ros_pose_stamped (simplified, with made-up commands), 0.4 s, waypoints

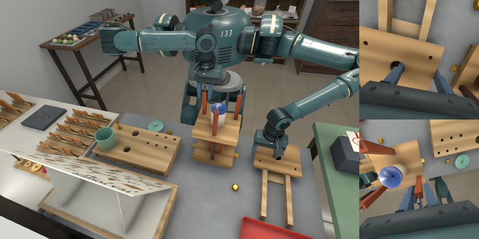R 287 21 990, 1 1 -100, -1 -100 -1, 27. L 329 287 758, 0 0 -100, -2 -100 0, 72. Base. Camera 851 144 1418, -66 -28 -69, -32 94 -7
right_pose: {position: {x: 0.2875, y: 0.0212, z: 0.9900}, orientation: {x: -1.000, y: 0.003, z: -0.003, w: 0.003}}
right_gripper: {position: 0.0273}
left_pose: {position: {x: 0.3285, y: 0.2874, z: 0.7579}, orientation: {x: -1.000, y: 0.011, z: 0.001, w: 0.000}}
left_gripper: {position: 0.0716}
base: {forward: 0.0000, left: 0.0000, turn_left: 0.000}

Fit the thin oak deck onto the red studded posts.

right_pose: {position: {x: 0.2875, y: 0.0023, z: 1.0694}, orientation: {x: -1.000, y: -0.017, z: -0.002, w: 0.000}}
left_pose: {position: {x: 0.3287, y: 0.2677, z: 0.8597}, orientation: {x: -0.979, y: 0.206, z: 0.000, w: 0.001}}
left_gripper: {position: 0.0601}
base: {forward: -0.0001, left: 0.0000, turn_left: 0.000}
